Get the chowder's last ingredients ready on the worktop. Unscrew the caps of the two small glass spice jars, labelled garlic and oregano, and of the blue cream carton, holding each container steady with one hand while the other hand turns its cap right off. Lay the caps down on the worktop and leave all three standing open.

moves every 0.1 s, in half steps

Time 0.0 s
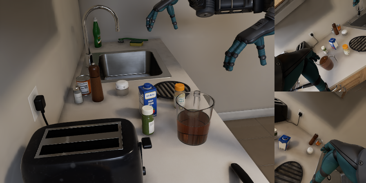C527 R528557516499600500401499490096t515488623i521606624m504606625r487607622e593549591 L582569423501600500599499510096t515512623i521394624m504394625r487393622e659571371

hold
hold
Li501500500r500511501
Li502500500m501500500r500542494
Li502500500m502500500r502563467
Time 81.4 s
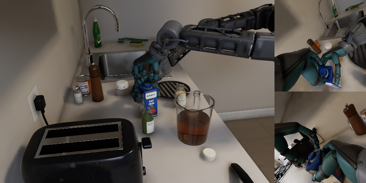C527 R506608454512528405401500488058t515502625i521574626m504577626r488579622e590574560 L507596454500600500581500441040t515481624i523425625m506425625r490460566e610553409

R500502500i500494500
R500506500t500498500i500493500
R500512500t500509500i500494498m500496499r500498500
R502514500t501524499i500488496m500492498r500496499
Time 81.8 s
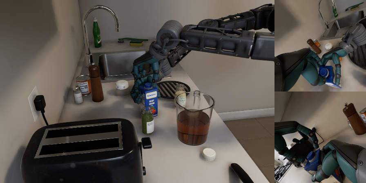C527 R506609454512527405401500488054t516503625i521570625m504574625r488578622e590575560 L507596453500600500581500441040t515481624i524425625m506425625r490460566e610553409

R502512500t502538496i499481494m500489497r500495499
R500510500t501536495i499480493r500495499
Rt500537494i499476493m500489498r500495500
Rm500489497
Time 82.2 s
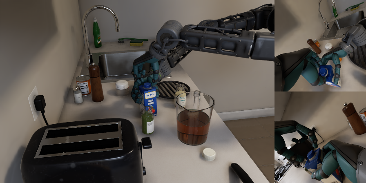C527 R506609454511527404401500488048t518506625i522569625m504571625r488574621e591576559 L507596454500600500581500441040t515481624i523425625m506425625r490460566e610553409

Rt498536493
Rt498537493m500491497r500495499 L502502500
R504512499 L506504501
R504514499 L508506501
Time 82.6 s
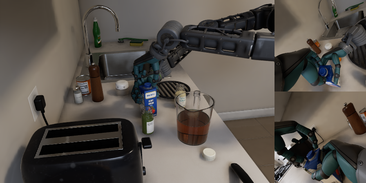C527 R506609454511527404401500488048t517506625i523568625m504570625r488573621e591576559 L507597454500600500581500441040t515481624i523425625m506425625r490460566e610553409

R504516499 L506508501
L504510501
R504516499 L502512500
R504518499t496538494i497479493 L502512500
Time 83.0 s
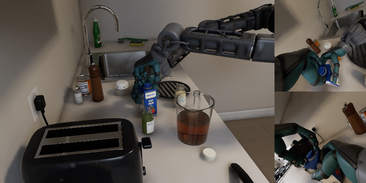C527 R505609454511527404401500488048t518506625i523568625m504570624r488573621e591576559 L508598454500600500581500441040t515481624i523425625m506425625r490460566e610554408

L502512500
L502510500
L502510500
L502502500
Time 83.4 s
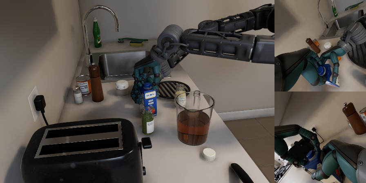C527 R505609454512527404401500488048t518506625i521568625m504570624r488572621e591576559 L507599454499600500581500441040t515481624i523425625m506426625r490460566e610555408

Rt495538494
hold
Lm500499500
Rt494538493m501492498r501496499
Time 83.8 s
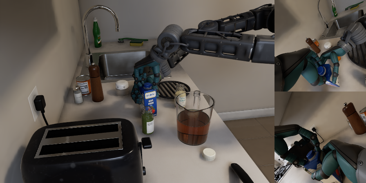C527 R505609454512527404401500488048t517506625i521568625m504570624r488572621e591576559 L507599454500600500581500441040t515481624i523425625m506426625r490460566e610555408

hold
L504500501t500491500i500509500m500509500
R504518499 L502498500t501494500i500502500m500502500
Rt493538493 Lt502483497i499508499m500508498r500500497
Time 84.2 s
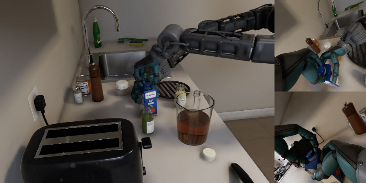C527 R505609454512527404401500488048t517506625i521568625m505570624r488572621e591576559 L507599454500600500581500441030t515475624i523430625m506430625r490460566e610555408

Lt503471490i498514496m500514495
Lt503468487i498517495m499517494r500500497
Lt503472488m499513495r500500497
Lt504470487i499516495m499514495r500500497
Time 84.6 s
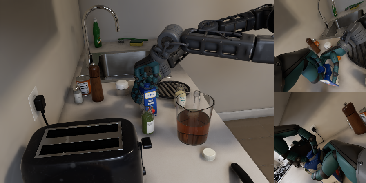C527 R505609454512527404401500488048t517506625i521568625m505570624r488572621e591576559 L507599454500600500581500441018t515468623i523434624m505435623r490460562e610555408

Rt492538493 Lm500513495r500500497
Lt504472488i498515496m501512496r500499497
Lt502482494i498509498m501507498r500500499
L502500502502498500500t500497499i499501499m500501499r500500501
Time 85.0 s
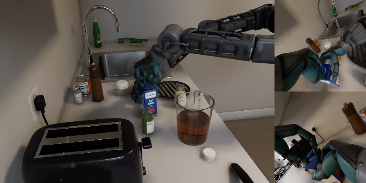C527 R505609454512527404401500488048t517506625i521568625m505570624r488572621e591576559 L507599454500600500581500441019t515469623i524435625m506436624r490459559e610555408

Lt500501500i500498500m499498500
L503498505t500501500i500497500
Lr500500501
Rt491538493i500479493 Li500500499
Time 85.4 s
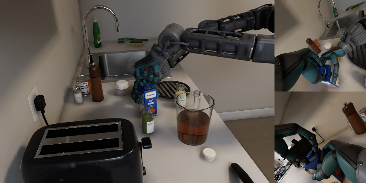C527 R505609454512527404401500488048t516506625i521568625m505570624r488572621e591576559 L508599454500600500581500442025t515472624i524432625m505434624r490459561e610555408

Lt501498499i500502500m500501500
Li500502500
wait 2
Lt501497499
L504500501
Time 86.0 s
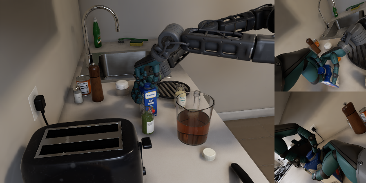C527 R505610454512527404401501488048t516506625i522568625m505570624r488573621e591576559 L508599454500600501581501442023t515472623i524434624m505434624r490459561e610555408

hold
Lt501497499m500500499
L502502502t501497499
hold
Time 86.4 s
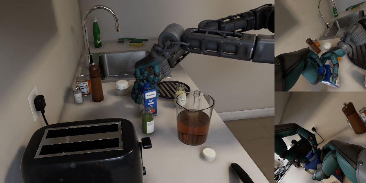C527 R505610454512527404401501488048t516506625i522568625m505570624r488573621e591576559 L508599454500600500581500442023t515472623i524434624m505434624r490459561e611555407

Lt501503501i500501501m501497501r500500505
Lt500504502i500502501
Li500503501
Lt500502501i500505500
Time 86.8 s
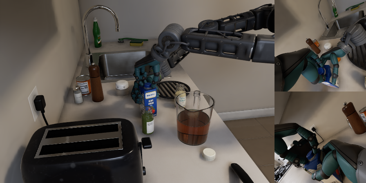C527 R505610454512527404401501488048t516506625i522568625m505570624r488573621e591576559 L508599455500600501581501442027t515476624i524436626m506431625r490460566e611555408

L502502498i500506500m500499501
Li500504500
Lt501487497i499505498m500504499r500500499
Lt502474492i498511495m500511496r500500497
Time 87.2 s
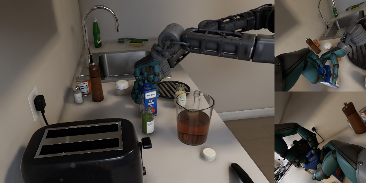C527 R505610454512527404401501488048t516506625i522568625m505570625r488573621e591576559 L508599455500600501581501442024t515474624i524439626m506431625r490459566e611555407

Lt503468488i497515493m500514494
Lt502477492i497514495m500509497r500500497
Lt502475490i497515494m499510496r500500497
Lt502471488i497517493m499512495
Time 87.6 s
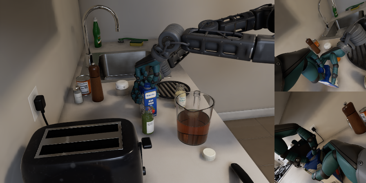C527 R505610454512527404401501488048t516506625i522568625m505570625r488573621e591576559 L508599455500600501581500442017t516469623i524439625m506435624r490459561e611555407

Rt490538492i498480493 Lt502470487i497518493r500500497
Lm500513495
Lt503468486i497519493m500515494r500499497
hold
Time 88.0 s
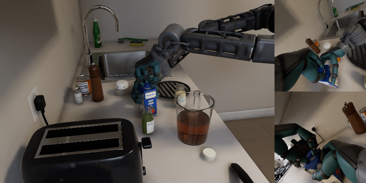C527 R505609454512527404401501488048t516506624i522568625m505570625r488573621e591576559 L508599455500600501581500442015t516469623i525441625m505435624r490459558e611555407

hold
L500500498500498500500t502472489i496514494m500513495r500499499
Lt500488496i498505498m500505498
Lt500501500i500499500m500499500r500500501
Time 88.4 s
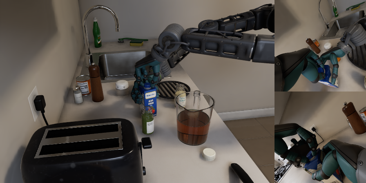C527 R505609454512527404401501488048t516506624i522568625m505570625r488573621e591576559 L508599455500600501582500442017t516470624i525441625m505434624r490458557e611555407

Lt500503500i500497500m500497500r500501501
L499500496t500504500i500496500m500496500
L497500493
Lm500500499
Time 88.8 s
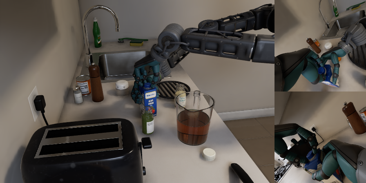C527 R505609454512527404401501488048t516506624i522568625m505570625r488573621e591576559 L507599454500600501582501442026t516474624i526436626m505430624r490459558e611555408

Lm500504500
Li500501499
Lm500502500
Lt499497501i498501500m501502501r500501508
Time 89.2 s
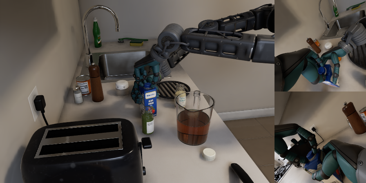C527 R505609454512527404401501488048t516506624i522568625m505570625r488573621e591576559 L507599454500600501582500442024t516474624i526436625m505434624r490459558e610555408

Li498499500m501502501
Lt499496500m501502501
Lt500499500i499501500m500499500
Lt501486496i499508498m500505498r500500499
Lt503473490i498515496m499512495r500500497
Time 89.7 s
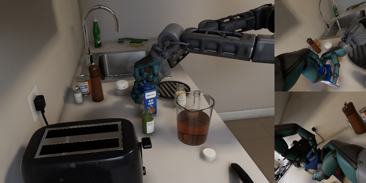C527 R505609454512527404401501488048t516506624i522568625m505570625r488573621e591576559 L507599454500600501582500442020t515471624i524436625m506436625r490460565e610555408

Lt504465484i497519493m499516492
Lt504467485r500500497
Lt504467485i497519493m500515493r500500497
hold
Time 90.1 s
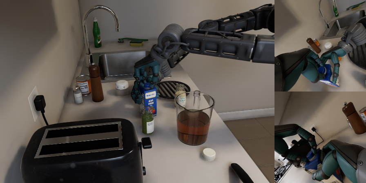C527 R505609454512527404401501488048t516506624i522568625m505570625r488573621e591576559 L507599454500600501582500442017t515469624i525436625m505437624r490460561e611555408

Lm500515494r500500497
hold
Lr500499497
L502500500498498500500
